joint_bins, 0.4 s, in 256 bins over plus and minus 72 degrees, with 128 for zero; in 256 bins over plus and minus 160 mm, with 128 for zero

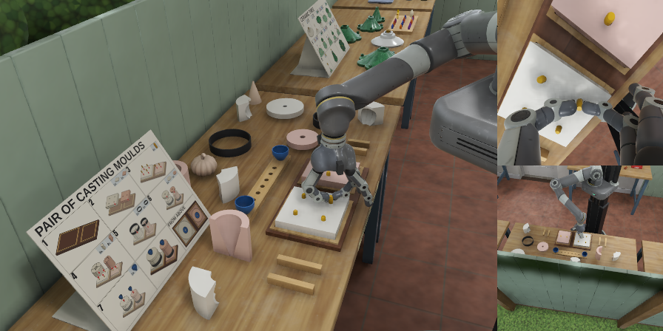R joints 45 105 64 123 -145 93 172, 421 139 872, 0 0 -100, -44 -90 0, 7, tips 0 -18 157, 30 94 176, 0 13 159, -30 95 176. Torso joints 979. Base. Camera -278 832 1619, 71 -45 -54, -57 -82 -7

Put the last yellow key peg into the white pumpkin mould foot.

128 129 127 127 127 127 128 0 128 128 128 128 128 128 128 128 128 128 128 128 128 128 128 128
